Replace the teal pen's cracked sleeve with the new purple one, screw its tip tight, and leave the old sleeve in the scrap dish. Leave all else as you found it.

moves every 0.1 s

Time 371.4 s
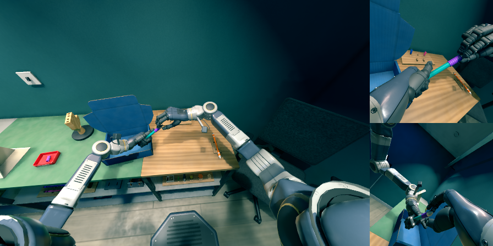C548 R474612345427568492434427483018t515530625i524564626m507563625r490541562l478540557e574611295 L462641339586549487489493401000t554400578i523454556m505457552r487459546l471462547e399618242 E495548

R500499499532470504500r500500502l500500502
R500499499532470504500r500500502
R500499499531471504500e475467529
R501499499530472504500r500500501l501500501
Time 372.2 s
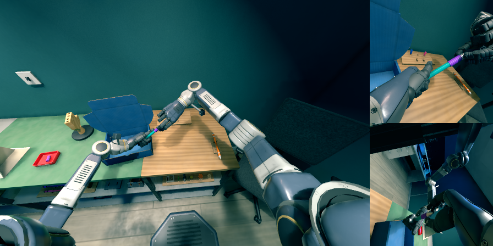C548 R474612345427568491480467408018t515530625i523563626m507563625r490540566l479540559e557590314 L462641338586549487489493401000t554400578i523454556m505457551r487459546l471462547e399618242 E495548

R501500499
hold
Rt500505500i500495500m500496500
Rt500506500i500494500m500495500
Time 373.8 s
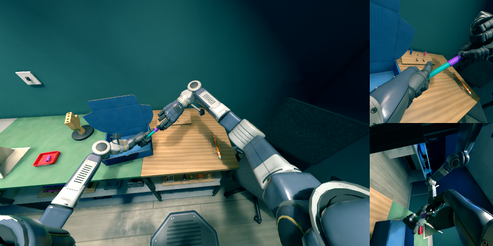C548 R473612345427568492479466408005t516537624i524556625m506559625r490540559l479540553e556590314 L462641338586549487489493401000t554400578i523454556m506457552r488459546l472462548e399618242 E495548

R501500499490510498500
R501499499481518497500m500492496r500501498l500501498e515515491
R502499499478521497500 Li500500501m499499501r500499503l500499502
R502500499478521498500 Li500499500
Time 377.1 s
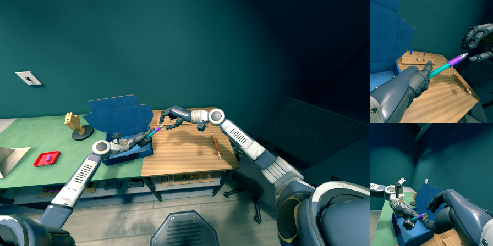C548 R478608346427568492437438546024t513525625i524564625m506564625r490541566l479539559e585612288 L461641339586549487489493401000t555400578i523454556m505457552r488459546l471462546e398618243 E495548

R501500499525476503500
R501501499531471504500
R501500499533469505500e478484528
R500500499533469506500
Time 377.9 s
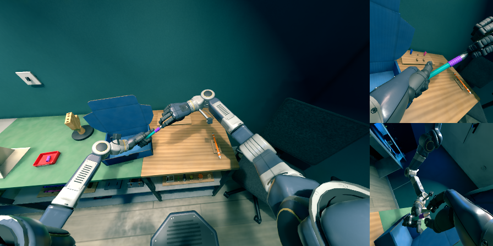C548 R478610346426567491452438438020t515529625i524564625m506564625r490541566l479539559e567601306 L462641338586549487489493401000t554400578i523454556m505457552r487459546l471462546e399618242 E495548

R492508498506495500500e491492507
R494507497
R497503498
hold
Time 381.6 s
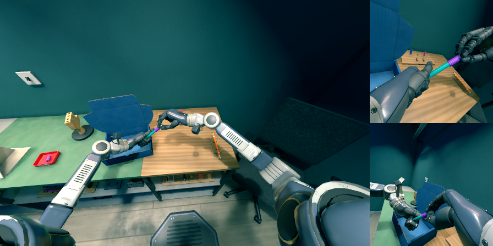C548 R474612345427567492440441553004t512538624i524554625m506559626r490543556l478542551e584613287 L462641339586548487489493401000t554400578i523454557m506457551r488459546l472462546e399618243 E495548

hold
Rt509517494i498493497m499488494
R500500499t503506498i499498499m500496498
Rt500499500i500501500m500501500
R501499499t500498500i500502500m501502500
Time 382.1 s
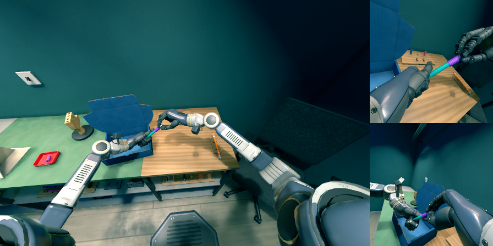C548 R474612345427567492440441553005t511537624i524555625m506560626r490543556l478542551e584613287 L461641339586549487489493401000t554400578i523454557m506457552r488459546l472462546e399618243 E495548

R503497500t501497500i500504500m500503500
R506495500t501497500i500504500m500504500
R509492500t503493500i500508500m500505500r500498504l501498502
R510491499t503494500i500507500m500502500r500499504l501497503
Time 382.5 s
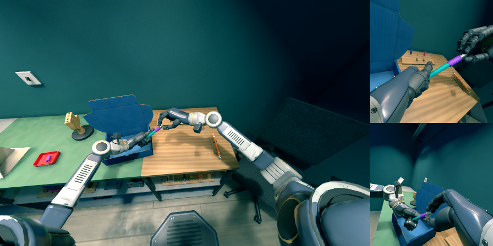C548 R476610345427567492440441554016t512532624i524561625m506564626r490542557l478541551e585612287 L462641339586549487489493401000t554400578i523454557m506456552r488459546l472462546e399618242 E495548

R508492499t503497500r500498507l500499504 Lm499498501r499499500
R506494500i500501500l500499503
R504496500r500500504
Rr500500502l500500502
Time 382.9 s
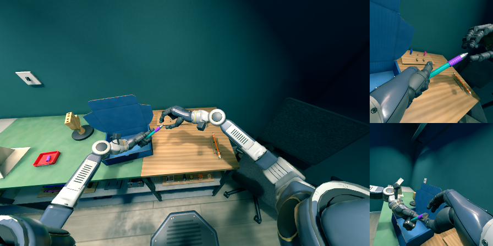C548 R478608346427567492440441554021t515529624i524565625m506565626r490540563l478539556e587611287 L462641339586549487489493401000t554400578i523454556m505457552r487459546l472462546e399618242 E495548

Rr500500502l500500502
Rr500500502
R500499498l501500502
R503495499r500500501e503495503
R506490499l501500502
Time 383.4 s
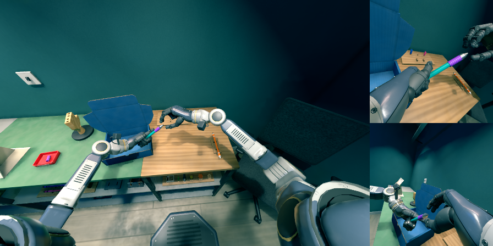C548 R479607346427567492440441553021t515529624i524565625m506565626r490541566l479539559e588611287 L462641339586549487489493401000t554400578i523454556m505457552r487459546l472462546e399618242 E495548

R512482500501500499500l500500501
R517476500502500499500
R516482497505499498500 L502498499498500499500
R511492493507498497500 L504497499495501497500
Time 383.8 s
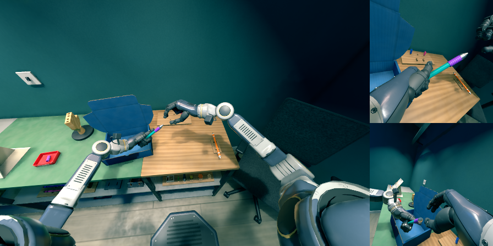C548 R484599346428569494439440552021t515529624i524565625m506565626r490540566l479539560e592607288 L462641339587548487489493401000t554400578i523454556m505457552r487459546l472462546e399618243 E495548

R507499493508499497500 L506496498491501494500
R505502493507499497500e505499496 L508494498487502491500
R504503493507499497500e505498496 L511492498483502488500
R504504493507499497500 L513492497480502487500
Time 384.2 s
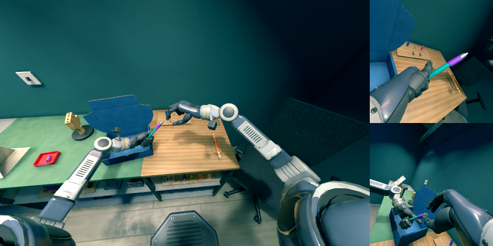C548 R487600343432573501434438543021t515529624i524565625m506565626r490540566l479539560e594607285 L466638338592532476484475405000t554400578i523454556m505457552r487459546l472462546e398616248 E495548

R504504493507499497500 L514492496479503486500
R503504493507498497500 L514491496478503485500
R504504493507499497500 L514491496478503485500e501497516
R504504493506499497500 L514491496479503486500
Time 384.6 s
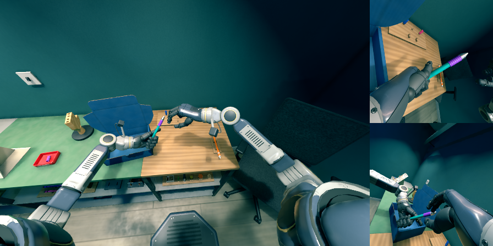C548 R489602341435576508431437535021t515529624i524565625m506565626r490540566l479539560e596608282 L472633336594502466472449419000t554400578i523454556m505457552r487459546l472462546e398615255 E495548

R504504493506499497500 L515491495479503486500
R504504493507499497500 L515492495478503485500
R503504492507499497500 L515492495478503485500
R504504493507499496500 L516491495479502486500e508504506
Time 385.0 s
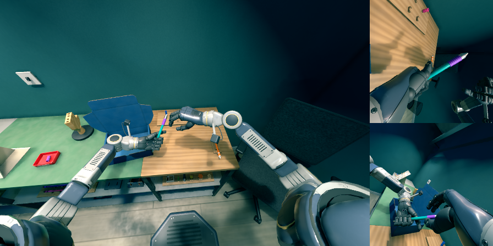C548 R491604338439578515427437528021t515529624i524565625m506565626r490540566l479539560e597609279 L478628334589470467455432441000t554400578i523454556m505457552r487459546l472462546e402616259 E495548

R503504493507498497500 L516491494479502486500e508504504
R504504493507499497500 L515491494479503485500e510506503
R504504493507499497500 L515491494479503485500e511508501
R504504493506499497500 L516491493479503486500e511509498
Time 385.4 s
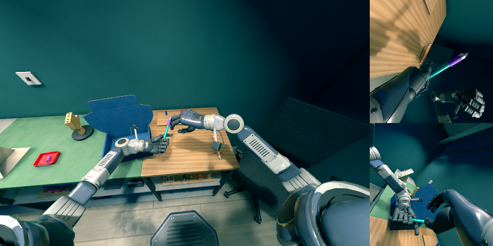C548 R492606336442579523424438520021t515529624i524565625m506565626r490540566l479539560e598610276 L485623332578442479438429467000t554400578i523454556m505457552r487459546l472462546e406619259 E495548

R503504493506499497500 L514492494481502488500e510508497
R503504493507499497500 L511493495485502490500
R503505494507499497500 L507495496490501493500
R502506495507499497500 L504497497494501496500
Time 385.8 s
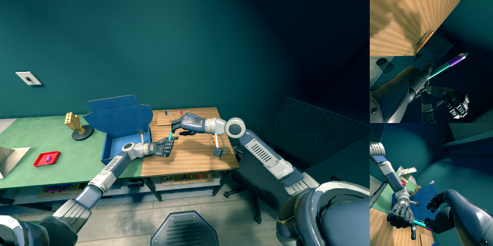C548 R494608334446578530421440512021t515529624i524565625m506565626r490540566l479539560e599611272 L489620331568427493427433486000t554400578i523454556m505457552r487459546l472462546e409622257 E495548

R499510496506499497500 L502498498
R496512498505499497500
R495513501504499498500
R493513503e496502503
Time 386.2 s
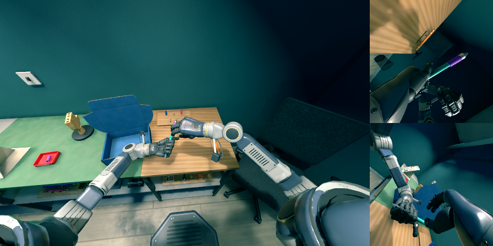C548 R493613334448578535418443507021t515529624i524565625m506565626r490540566l479539560e597614271 L489619331567426494426434488000t554400578i523454556m505457552r487459546l472462546e410623257 E495548

R492513504
R491513504
R491513504
R492512504
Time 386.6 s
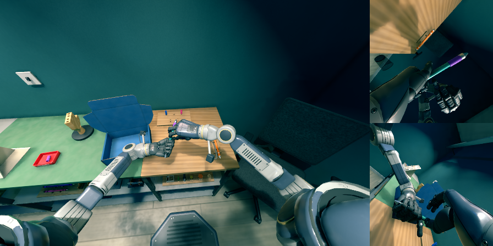C548 R489620336448578535418443506021t515529624i524565625m506565626r490540566l479539560e595615272 L489619331567426494426434488000t554400578i523454556m505457552r487459546l472462546e410623257 E495548

R493510504
R493510504
R493510503
R494509503
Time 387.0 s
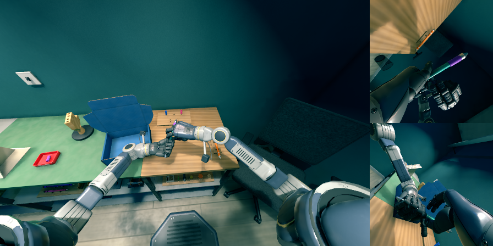C548 R486625338448578535418443506021t515529624i524565625m506565626r490540566l479539560e592617273 L489619331567426494426434488000t554400578i523454556m505457552r487459546l472462546e410623257 E495548

R495508503
R496506503
R497504501 Lt501501500
Lt503502502i500499500m500499501r500499503l500500502
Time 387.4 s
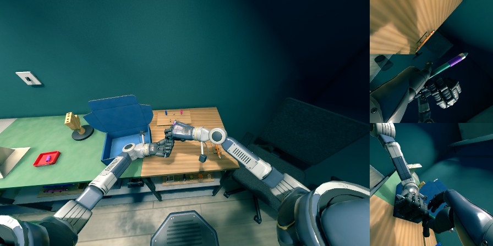C548 R484627340448578535418443506020t515530624i524565625m506565626r490540566l479539560e590617274 L489620331567426494426434488000t555400577i523454556m505457552r487459546l472462546e410623257 E495548

Lt506503502
Rt501498501 Lt508504503r500499502
Rt501502501i500497501m500495500 Li500499500r500499501l500499501
R498502499t501503500i500496500m500494499 Li500499498m500497500r500498498l499499497
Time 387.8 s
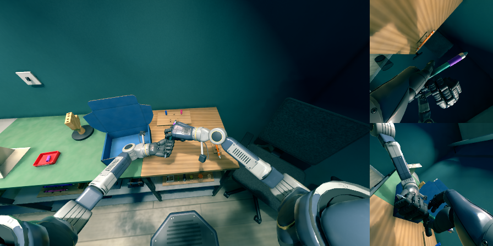C548 R484627340448578536418443506018t514531624i524564625m506564626r490540566l479539560e590617274 L489620331567426495426434488000t563403578i523454557m505457552r488459548l472462549e410623257 E495548

R497504499500500499500t501504500i500495500m500494499
Rt501499500i500494499m500494499
Ri500495500m500495500 Ll500499498
Ri500495500m500501500
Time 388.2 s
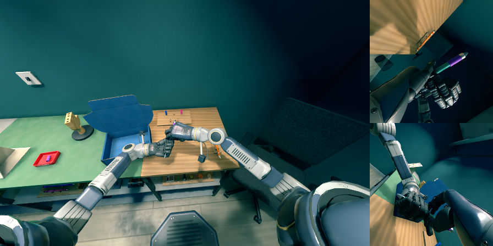C548 R484628340449578536418444506009t513533624i524558625m506557625r490540566l479539560e590617274 L489620331568426495426433488000t565403578i523454556m505457552r488459546l471462547e410623257 E495548

R499502499i500495500
Rt502500500i499499499m500498499
Rt502505499i499498499m500495499r500500499l500500499
Rt502509498i498496498m500493498r500500497l501500497
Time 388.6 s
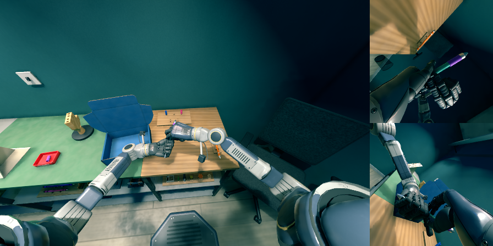C548 R484628340449578536418444506009t514533623i524557625m506557625r490540566l478539559e590617275 L489620331567426495426434488000t565403578i523454556m505457552r488459546l472462546e410623257 E495548

Rt502509498i499494498
Rt502509498r500500497l501501497
Rm499494498r500500497l501500498
Rl500500498
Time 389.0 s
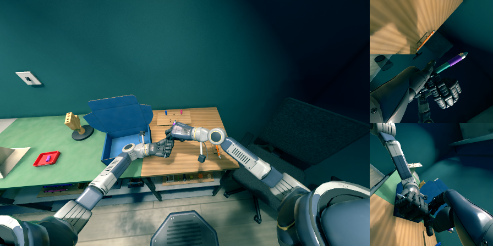C548 R484628340449578536418444506007t513534623i524556625m506556625r490540561l479539555e590617275 L489620331567426495426434488000t565403578i523454556m505457552r488459546l472462546e410623257 E495548

Rr500500497l500500498
Li500500498m500499498r500499499
Rr500501497l500501498 Li500502509m500502512r500503511l500500509
Li499493532m500494537r501497536l500494529
Li500471546m499466556r500473554l498474542
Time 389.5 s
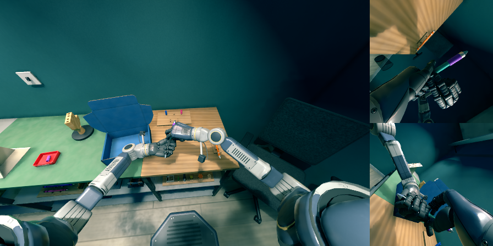C548 R484628340449578536418444506007t513534624i524556625m506556625r490541558l479540553e590617275 L489620331567426495426434488000t565403578i524454578m506458576r489462570l472462566e410623257 E495548

Rr500501498l500501498 Li499467536m499460545r499464545l497471533
Li500476516m499469522r498469523l497475516
Lt499501503i501486504m500487506r499486507
Rr499501499l500501500 L502497498t499502503i502488503m500493501r499492502l499495501
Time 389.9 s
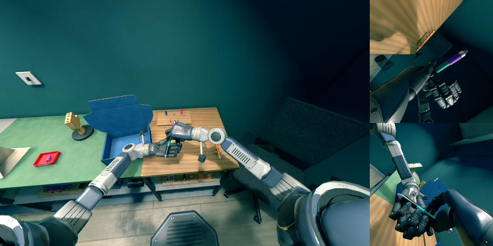C548 R484628340449578536418444506007t513534624i524556625m506556625r490542556l478541551e590617275 L489620331567426495426434488000t566404578i522425604m504421611r487427605l469433591e410623257 E495548

Li502488503
L501497498t498501503i503491502r500496500
L501497498501500499500i502493501
Lt498501504i502495501
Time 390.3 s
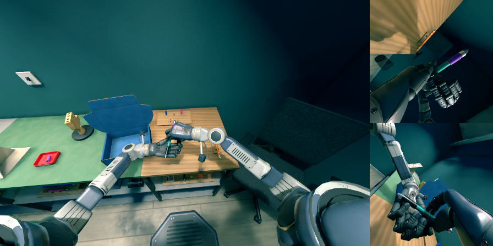C548 R484628340449578535418444506007t513534623i524556625m506556626r490542556l478542551e590617275 L489620331567426494426434488000t566405579i523416605m504416611r487422605l468431591e410623257 E495548

L501497499t497501504
Lt496500503i501500500
Lt497501503i500503500
L501496498t497501502i500504499
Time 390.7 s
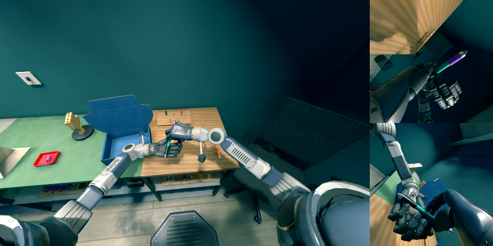C548 R483628340449579535418444506007t514534624i524556625m506556626r490542556l478542551e590617275 L489620331567426495426434488000t565405581i524413606m504416611r487422605l468431591e410623257 E495548

R499502499 L500496498t497500502i500506499
R499498499m500494496 Li499507499
R499493498 Li499508499
R500485497e505493507 Lt498500501i499508499
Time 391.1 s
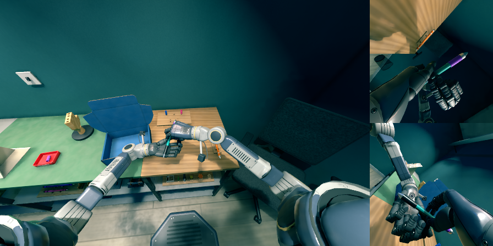C548 R483625340450579535417444507007t514534624i524556625m506555624r490542556l478542551e590617276 L489619331566426494425434488000t563405582i523419605m504416611r487422605l468431591e410623257 E495548

R504477496e508490508
R513469496499502500500e512488504 Lt501500498i500501500
R524466497497506499500t500510497i499495498m500495498e516486500 Lt502500498i500498500
R536476499493511497500 L497500497
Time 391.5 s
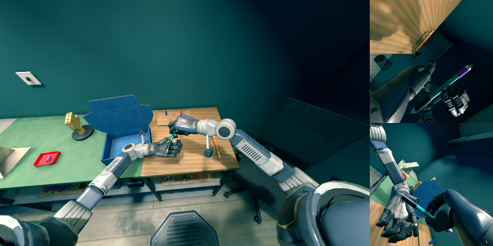C548 R489614339452580536417445511007t514534624i524556625m506555624r490542556l478542551e596611277 L489620331567426494426434487000t563405581i523421605m504416611r487422605l468431591e410623257 E495548

R543490502490516495500 L492500495
R540502505488520494500 L484500491
R532513507487521494500 L477500488e491498487
R519524510487521494500 L468500485
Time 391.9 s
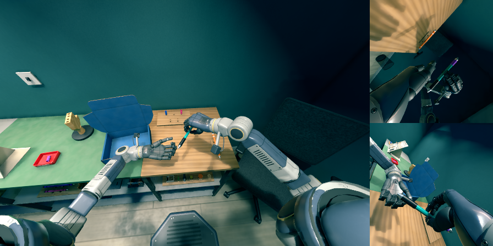C548 R508616341470590531423458547007t514534624i524555625m506555625r490542556l478542551e600610271 L480620327567426494426434488000t564405580i523420605m504416611r487422605l468431591e407623253 E495548

R507533512487521493500 L461500482
R500538513487521493500 L459499481
R498540514487521493500 L461499481e489494482
R499541514487521493500 L467500483e489493486
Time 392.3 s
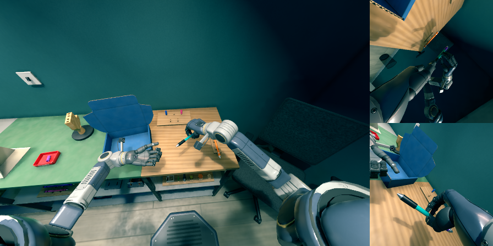C548 R509634347487598518440478577007t514534624i524555625m506555625r490542556l478542551e592616274 L463620320567426495426434487000t564405580i523420605m504416611r487422605l468431591e403621243 E495548

R499541514488521493500i499497499 L473500486
R499543513488520493500e477505516 L482500491
R499545512489518494500e479503514 L490499494
R499545508493513496500e483506505 L496499497
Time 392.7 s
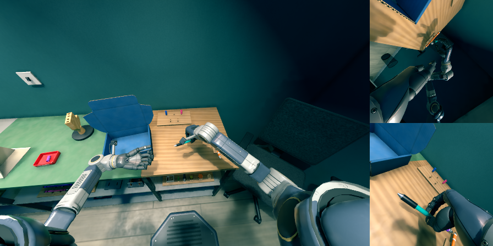C548 R510654353499600502464498593007t514534624i524556625m506555625r490542556l478542551e582619280 L455620316567426494426434487000t564405580i523420605m504416611r487422605l468431591e401620239 E495548

R500542503497507498500e489508496
R500534500
R500525499500500500500
R501518499
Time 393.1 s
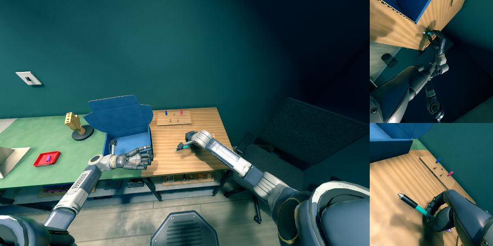C548 R509668353501600500467500594007t514534624i524556625m506555625r490542556l478542551e578622278 L455620316567426494426434487000t564405580i523420605m504416611r487422605l468431591e401620239 E495548

R501513500
R501510499
R500507499
R501504499
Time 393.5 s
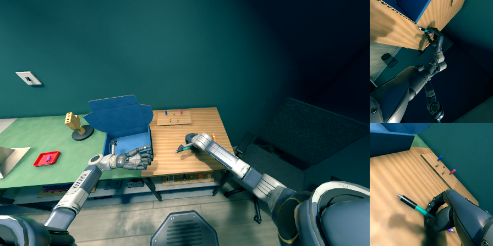C548 R510672353500600500467500594007t514534624i524556625m506555625r490542556l478542551e578623276 L456620316567426494426434487000t564405580i523420605m504416611r487422605l468431591e401620239 E495548

hold
R500501499
hold
hold
hold
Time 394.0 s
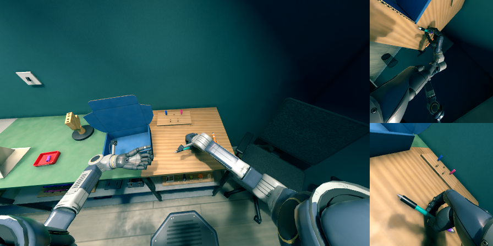C548 R509672353500600500467500594007t514534624i524556625m506555625r490542556l478542551e577623276 L456620316567426494426434487000t564405580i523420605m504416611r487422605l468431591e401620240 E495548

Rt500505499i500498500m500497499
Rt500499500i500499500m500499500
Rt500498500i500502500m500502500 L500499499
Rt500498500i500503500m500503500
Rt500497500i500505500m500504500
